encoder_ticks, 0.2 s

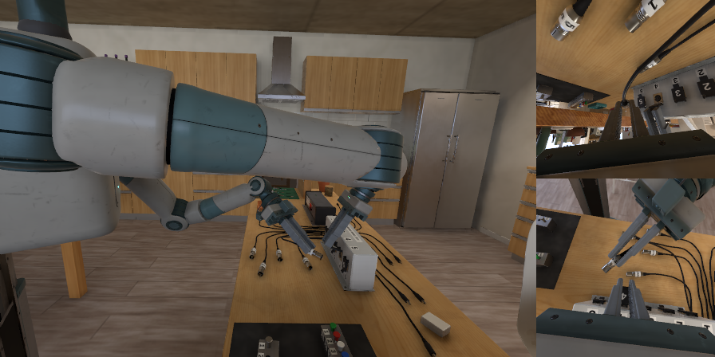R joints 83 14 -99 49 -62 90 -116, 677 -83 108, -41 26 -87, 52 85 0, 14. L joints 31 16 -37 103 61 -68 -22, 606 -71 99, 21 -79 -57, 94 33 -12, 18. Torso joints 770. Base. Camera 134 -562 453, 53 82 -21, 84 -54 3
2992,2210,927,2608,1343,3068,727,14,2402,2229,1630,3219,2739,1275,1802,18,770,0,0,2048

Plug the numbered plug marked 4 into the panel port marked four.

2993,2210,925,2610,1342,3070,729,10,2335,2198,1656,3246,2590,1343,1915,0,771,0,0,2048
